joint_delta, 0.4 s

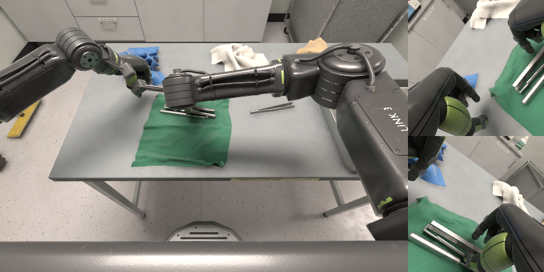R joints 84 7 -101 95 39 -88 105, 508 46 851, 12 0 -99, 98 -17 12, 14, tips 14 25 125, 15 63 125, 6 43 74, -10 40 66, -22 40 59. L joints 65 50 -66 101 64 -62 18, 541 191 880, 0 0 -100, -87 50 0, 13, tips 15 -27 124, 15 -67 126, 6 -43 74, -10 -41 66, -22 -39 60. Torso joints 372. Base. Head 0 58. Camera 92 2 1326, 53 0 -85, 0 -100 0

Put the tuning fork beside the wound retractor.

R520503516511520486491495t501504500i500500500m500500500r500500500l500500499 L500500500500500500500501t500500500i500500500m500500500r500500499l501500500 B500500500
